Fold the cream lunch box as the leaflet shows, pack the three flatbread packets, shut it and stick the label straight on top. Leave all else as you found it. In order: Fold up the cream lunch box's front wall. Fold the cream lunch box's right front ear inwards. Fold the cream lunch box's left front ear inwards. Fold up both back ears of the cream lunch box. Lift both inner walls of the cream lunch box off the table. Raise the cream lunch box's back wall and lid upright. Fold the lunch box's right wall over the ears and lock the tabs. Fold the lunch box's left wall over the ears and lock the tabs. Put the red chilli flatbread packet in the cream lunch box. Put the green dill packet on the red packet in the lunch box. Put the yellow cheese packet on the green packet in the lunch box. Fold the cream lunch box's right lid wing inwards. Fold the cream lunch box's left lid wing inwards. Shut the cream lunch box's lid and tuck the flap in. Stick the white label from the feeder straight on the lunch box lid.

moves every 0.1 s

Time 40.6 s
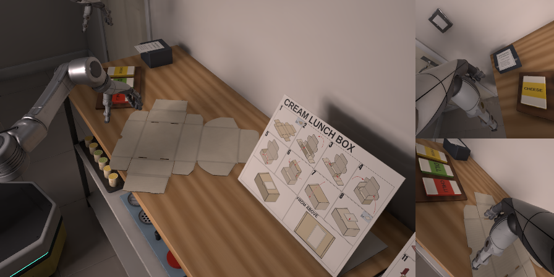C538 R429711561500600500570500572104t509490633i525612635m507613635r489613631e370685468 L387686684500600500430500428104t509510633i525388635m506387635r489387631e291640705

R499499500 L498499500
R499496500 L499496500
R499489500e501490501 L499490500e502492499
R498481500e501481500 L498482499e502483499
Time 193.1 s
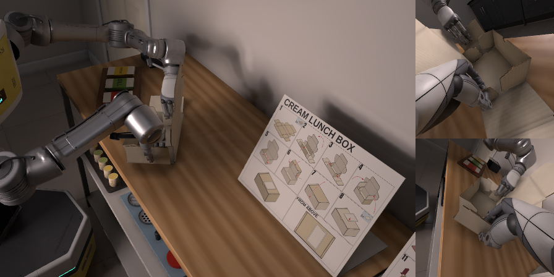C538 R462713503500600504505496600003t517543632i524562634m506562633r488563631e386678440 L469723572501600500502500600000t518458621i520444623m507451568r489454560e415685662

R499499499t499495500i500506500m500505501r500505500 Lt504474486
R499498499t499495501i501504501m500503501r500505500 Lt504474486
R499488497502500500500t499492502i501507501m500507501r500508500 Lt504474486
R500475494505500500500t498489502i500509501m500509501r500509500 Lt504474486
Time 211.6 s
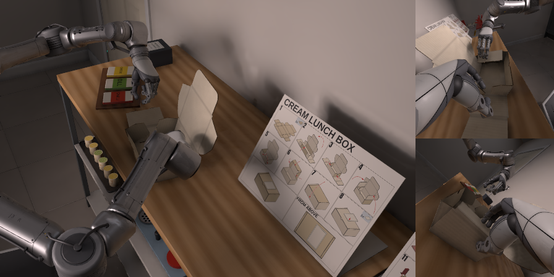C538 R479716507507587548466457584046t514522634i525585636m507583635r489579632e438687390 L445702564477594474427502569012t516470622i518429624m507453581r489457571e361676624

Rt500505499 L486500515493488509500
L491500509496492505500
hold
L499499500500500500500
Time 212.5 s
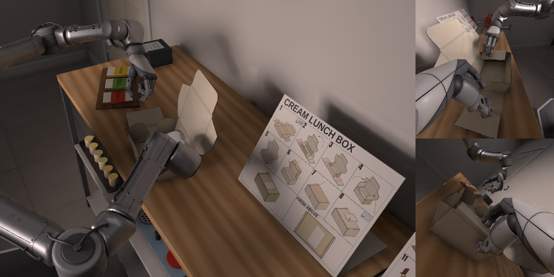C538 R479716507507587548466457584046t514522634i525585636m507583635r489579632e438687390 L442702567474591467421500561019t516473625i517423626m507453584r489457572e355675627

Lt492545508i502446496m497449541r498471544
Lt491558492i506443486m499423530r497424545
Lt494547483i505467489m501420506r499408521
Li506481489r502432496
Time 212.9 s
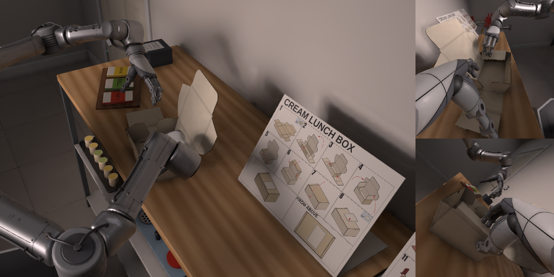C538 R479716507507587548466457584046t514522634i525585636m507583635r489579632e438687390 L442702567474591467421500561104t506531622i522364616m505370618r486377619e355675627

Li503493495m502478491
Lt500505495r502488492
Lt500502497
hold
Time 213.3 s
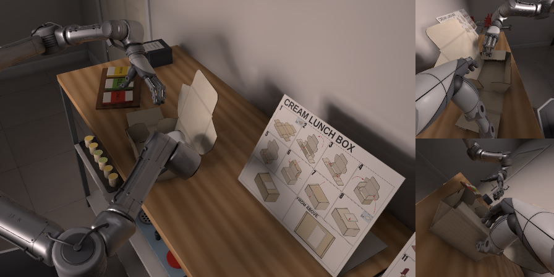C538 R479716507507587548466457584046t514522634i525585636m507583635r489579632e438687390 L442702567474591467421500561104t506539615i525358612m507358612r489357608e355675627

L500500499499498501500
L500504500495493501500
L500508500492488502500
L499510500490485502500
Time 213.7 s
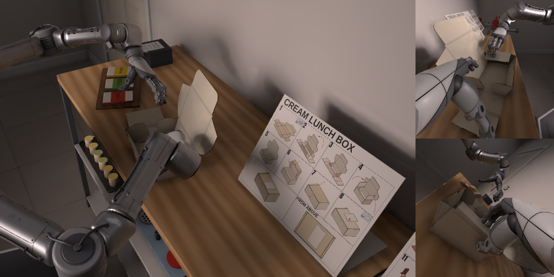C538 R479716507507587548466457584046t514522634i525585636m507583635r489579632e438687390 L443704567477587457414503551104t506539615i525358612m507358612r489357608e352677628

L500510499490485502500
L500510499491485502500
L500509499491485502500
L500509499490485502500
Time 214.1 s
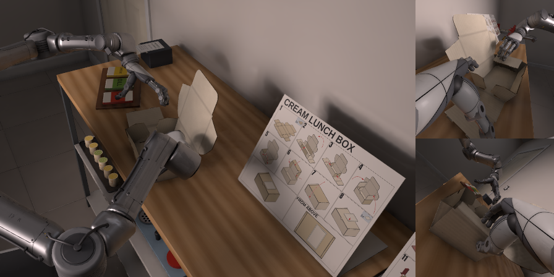C538 R479716507507587548466457584046t514522634i525585636m507583635r489579632e438687390 L443708566486579441405505531104t506539615i525358612m507358612r489357608e344682630

L500510499490485502500
L500511498490485502500
L501512497490485502500
L503513496490485502500
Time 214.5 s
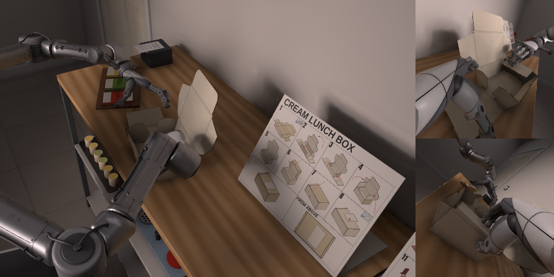C538 R479716507507587548466457584046t514522634i525585636m507583635r489579632e438687390 L445712565498570428400505508104t506539615i525358612m507358612r489356608e337686631

L507514495490485501500
L511517492490486500500
L514520489490487499500
L515521487490487499500
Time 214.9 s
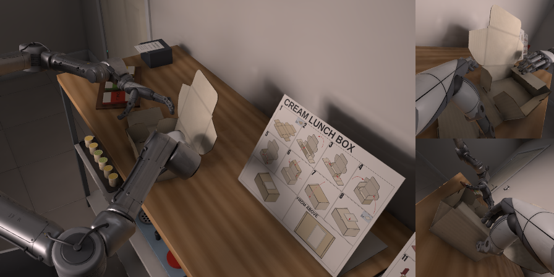C538 R479716507507587548466457584046t514522634i525585636m507583635r489579632e438687390 L451719561513558420401504488104t506539615i525358612m507358612r489356608e335695629

L515520486491489499500
L513519484493492498500
L510517484495494498500
L508511484
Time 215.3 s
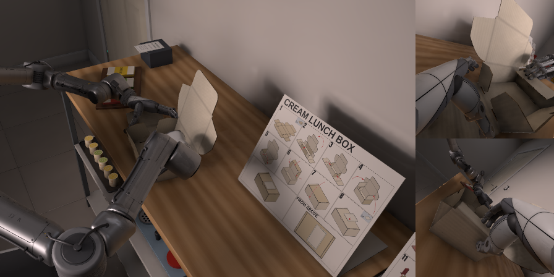C538 R479716507507587548466457584046t514522634i525585636m507583635r489579632e438687390 L456727555522550417403504477104t506539615i525358612m507358612r489356608e337711622

L506505484
L506501483
L504501485
L499500489
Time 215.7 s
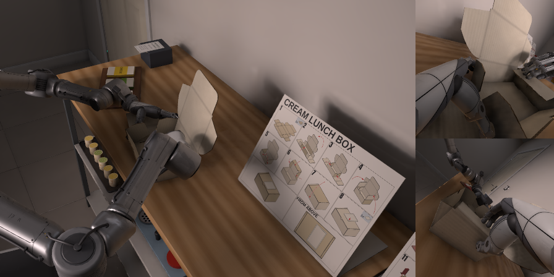C538 R479716507507587548466457584046t514522634i525585636m507583635r489579632e438687390 L459728549523550417403504476104t506539615i524356610m507358612r489356608e340717617

L495499492500499500500
L497499492500496500500i502502502
L500500491500494500500
L502500490500493500500i503503503
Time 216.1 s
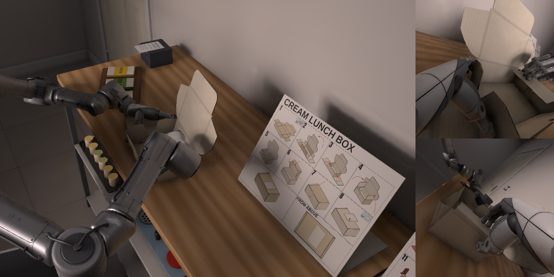C538 R479716507507587548466457584046t514521634i525584636m507582635r489579632e438687390 L458728547529550418405504469104t506540614i524356610m507358612r489356608e339723613

L502499491500494500500i503504504e502518484
R498501501 L501499494500496499500e503509491
Rt501508499i500500499 Li502503503e503503496
hold
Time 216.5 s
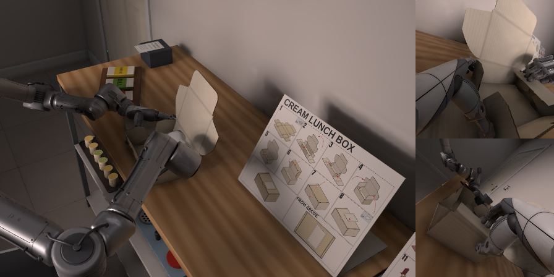C538 R479715506508588548466457584047t513518634i524583635m507580635r489579632e438686390 L459728545532550420406504465104t506540614i525357612m507358612r489356608e339727610

hold
R498501501503499503500t501509499i500498500m500501500
R499500500505497506500 Lt500499501m500501502r500502502
R500499499506497508500t501508499 Lt500497502i500503502m500501500r500505505
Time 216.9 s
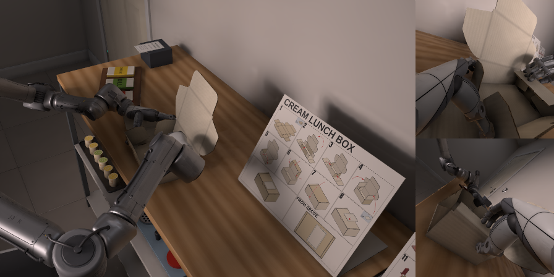C538 R479715506502586551466452581046t514520634i525583635m507581635r489579632e438688391 L459728545532550419407504465104t506540614i525358612m507358613r489357609e339727609

R500498498507497508500t501505500i500499500 L500498498t499495504i500504503m500501501r500506506
R501498498507497508500t500501500 L499497498500498500500t499495504m500501500r500505505
R501498498506497507500t500499500i500501500 L498497499t499495504
R500498499504498505500t500499500i500502500m500501500r500501500 Lt499495504
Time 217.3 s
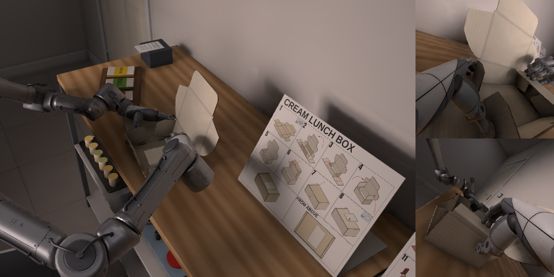C538 R480714505492581558469442575048t513518634i525583635m507582635r489579632e438693393 L459727545534550420407504463104t506539615i525360614m507359613r489363615e339728609

Rt500499500 L499498499501499500500t499495503
Ri500501500 L499497499t499496503i500502501
Ri500499500 L498496499500499500500t499496503m500501501
L498497500500498500500t499495504i500503503m500502502r500502502
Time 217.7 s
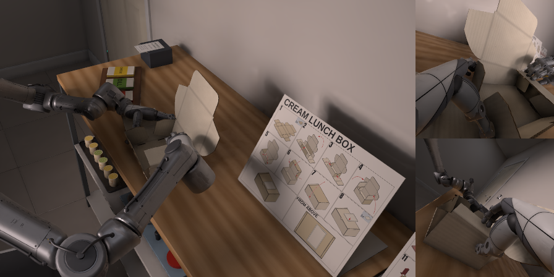C538 R480714505490580559469441575051t513516634i525584635m507582635r489580632e438694394 L458726545534550420407504462104t506538616i524361614m507360614r489363615e339729609

Lt499495503
Rt500502500 L499498500500499500500t499494504i500503502
Lt499493504i500504502m500502501
Lt499493505i500505503m500502502r499501501
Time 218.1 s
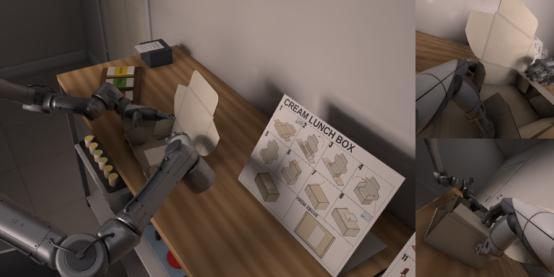C538 R480714505490580559469441575051t513516634i525583635m507582635r489580632e438694394 L458726545535550421408503462104t506537616i524363616m507362616r489365617e339729608

Rt500503500 Lt499492505
Lt499491506i500505503m500502501
Lt499490507i501506504m500502502r500501501
R498500501t501504500 Lt499489507m500503501
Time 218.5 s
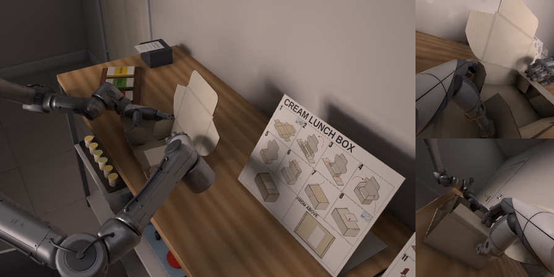C538 R480714505490580559469441575051t513516634i525583635m507583635r489580632e438694394 L458726545535550421408503462104t506535618i524366618m507364618r488367618e338729608

Lt499488507i500506504m500502501r500502501
Lt499489506i501505503m500503501r500502502
Rt501505499 Lt499495502i501503502m500501502r500503502
Lt499501499i502500501
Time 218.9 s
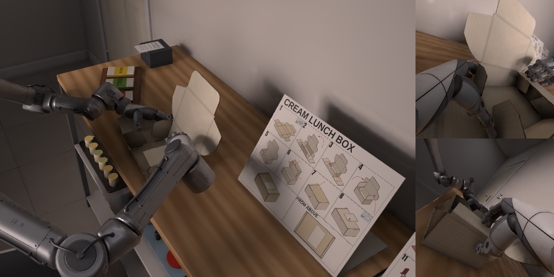C538 R480714505490580559469441575050t513518634i525583635m507583635r489580632e438694394 L458726545535550421408503461104t507525624i524370621m507367619r488369620e338729608

Rt501505499 Lt499502499r500502501
Lt499501500i501500501r500501501
Lt499499500m500501501r500501501
Rt500503500i500499500m500500501 Lt499499500i500502501r500501501
L497500501501500497500t499499500i500502501
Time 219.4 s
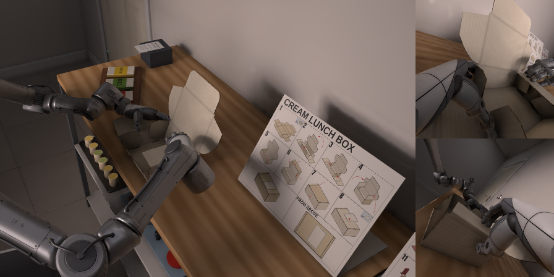C538 R480714506490580559469441575049t513519633i525583635m507583635r489580632e437694394 L458726545535550421408504461104t507527623i524369622m507367621r489371621e339729608

L493501503503500493500t499498501m500501501
Rt500502501m500499500 L492503503504500491500t499498502i501502502
Rt500501501 L493505502504500492500t499497502i501502502m500501501
Rt500500501m500498499 L494505500503500494500t499496502i501503502m500502501r500501501
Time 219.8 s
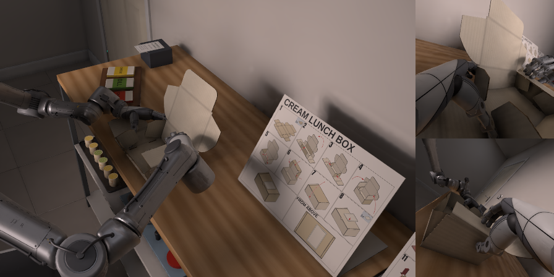C538 R479714506490580559469441575047t514520634i525583635m507583636r489580632e437694394 L456726547541549423409515461104t507526626i523372624m507368622r489371621e333733606

Rt500499500 L495504499t499494503i501504502m500503502r500502501
L497507498501500497500t499490504i501506503m500505503r500504503
Rt500500499 L498506499501500496500t499489505i500508505m500506504r500505504
L496506499t499488505r500504503
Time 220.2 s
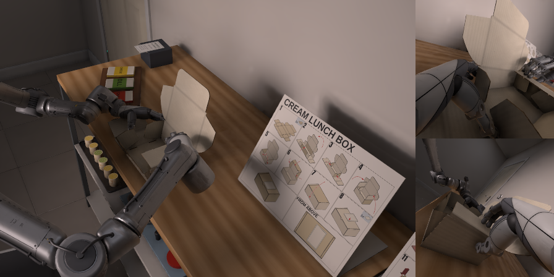C538 R479714506490580559469441575048t513519634i525583635m507582635r489580632e438694394 L454726547540549423409516462104t508520628i524376626m507374625r489376625e332732607

L496506498502499495500t499488504i500507503m500503502
Rt500499500 L497506498t499488504i501506503m500502501
Rm500501500 L497506498t498488503i501506502
Ri500501500 L497506498502499496500t498487503i500506502m500502500
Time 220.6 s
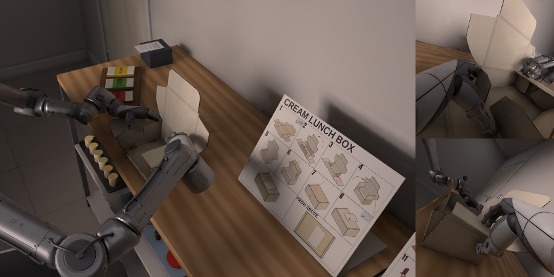C538 R479714506490580559469441575049t513518634i525583635m507582635r489580632e438694394 L452726547541549423409517462104t508515630i525380628m507377627r489377626e330733607

Lt498487503i500506502m500502501r500501501
Lt498486503i500506502m500502501
Lt498485503i500506502m500502501
Lt498484503i500507503m500502501r500501500
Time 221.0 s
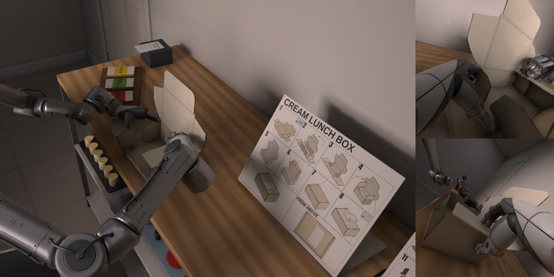C538 R479714506490580559469441575050t513517634i525584635m507583635r489580632e438694394 L452726546541549423409517462104t509510632i524382629m507379628r489378627e330733607

Lt499481502i500511505m500506503r500503501
Ri500499500 L501506499t499481502r500504502
Lt498483501i500512504m500506503r500504503
Rm500499500 Lt498486500i500511503m500505502r500504503
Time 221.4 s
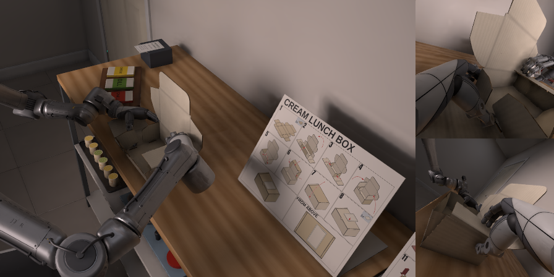C538 R480714506490580559469441575050t513517634i525583635m507583635r489580632e438694394 L452727547542549424409519462095t511499633i525389633m507386631r489382629e329734606

Rt500501500 L500504498501500498500t498484500i499511503m500504502
Lt499478502i499516506m500509504r500506502
Lt499484502i499515505m500512504r500507501
Lt499487500i499520501m500515502r500510501
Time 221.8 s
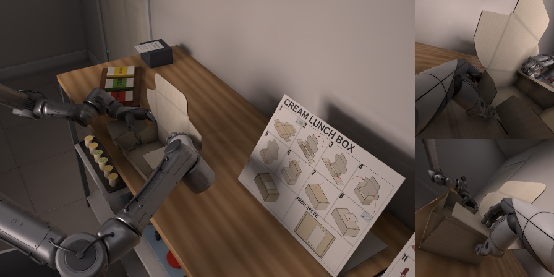C538 R480714505490580559469441575051t513515634i525583635m507582635r489580632e438694394 L452727547542549424409520463072t513485636i525397637m506397635r489390631e329734606

Rt501503500 Lt499497499i500513499m500509500r500510500
Rt500502500i500501500r500503500 Lt498503499i500506499m500502500r500511500
R499502501498500497500t501509500i500497500m500499500r500499500 Lt498506499i500502500m500497500r500509500
R499504501495500495500t501509500 Lt498507499i500501500
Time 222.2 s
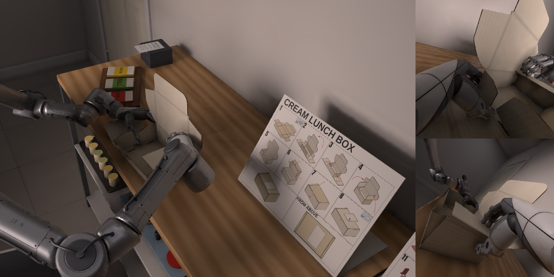C538 R480715505493582557467444576049t513518634i525583635m507582635r489580632e438694394 L453727547542549424409520463071t512488635i524400636m506401635r489402631e329734606

R498505500494500493500t500508500m500498500r500497500 Lt498508500i501500500m500498500
R498505500494500493500t500505499i500497500 Lt499504500i501505500m500503500r500504500
R498506501494500493500t499503499i500497500 Lr500506500
R499506501494500493500t499504500i500495500m500496500r500498500 Lt499504499
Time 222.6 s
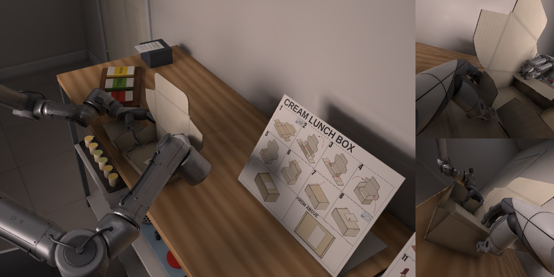C538 R480717505501587550462454580043t514522633i525581635m507581635r489578632e438690393 L453727547543549424410520462070t512489635i525401635m506403635r489408631e329735606

R499505500496500495500t499504500r500497500 L499498499499500504500i500504500
Rt500505500i500497500m500497500e502496501 L498494500497500508500i500503500
R499505500499500499500t500504500 L498493499496500509500t500500501i500501500r500499500
L497495497497499506500t500497501i500499500
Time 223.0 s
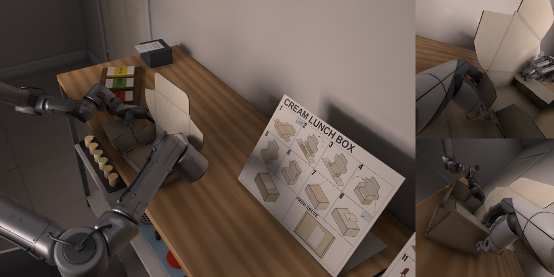C538 R480717505504587549461456581043t514523634i525581635m507581635r489575631e439688392 L452726546538550422408509461073t512491634i524401635m506403635r489409631e331732608

L496497496499499503500m500499500
Rt500504499 L496499495499499502500t500499500r500499500
Rt500504499 L496500494499499502500t500501500i501500500m500499500r500499500
Rt500504499 L496501494i500499500m500499500r500498500
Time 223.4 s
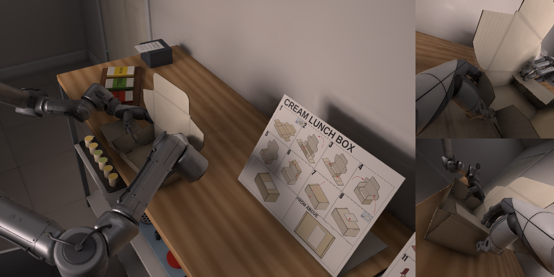C538 R480717505504587549461457581043t514522634i525581635m507581635r489575631e439688392 L450725544538550422409506459074t512490635i525398635m506401635r489406631e332733607

Rt500504499 L496501494500499501500t499505500i500496501m500495500r500495500
Rt500504499 L496500494499499502500i500499501m500498500r500495500
L496500494499499502500t499507499i500498500m500496500r500492500
L497501494499499502500t499507499i500499500m500497500r500491500
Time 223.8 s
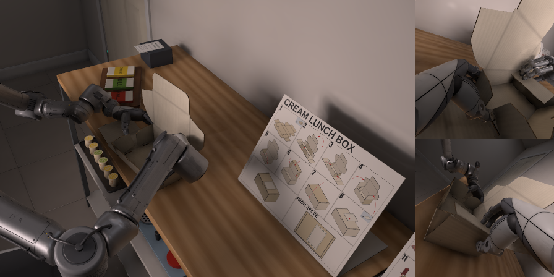C538 R480717505504587549460457581043t514522634i525581635m507581635r489575631e439688392 L449725543539550422410503457086t511496634i524392635m506395635r489398631e331735605

Rt500505500 L496501494t499509499i501495500m500493500r500491500
Rt500505500 L496501494499499502500t499505500i501499501m500497500r500499500
Rt500505500m499497500 L496501494t499506500i501499500m500496500r500499500
Rt500505499 L496501494500499501500t499506499i500498499m500496500r500496500
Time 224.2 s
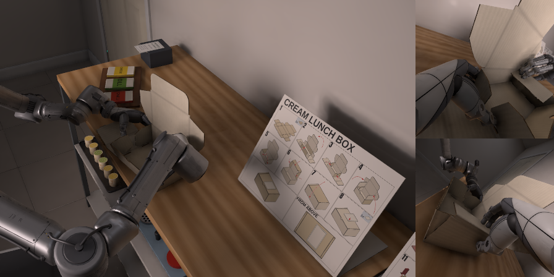C538 R480717505504587549460457581043t514522634i525581635m507581635r489575631e439688392 L448726541539550423410501456100t510504634i525387634m506390635r489393631e331736603

L497501495500499501500t499509498i500493497m500494499r500491499
Lt499510496i500490495m500492497r500490497
Lt498513495i500488493m500490495r500490495
Lt499511494i500483488m500489493r500490494
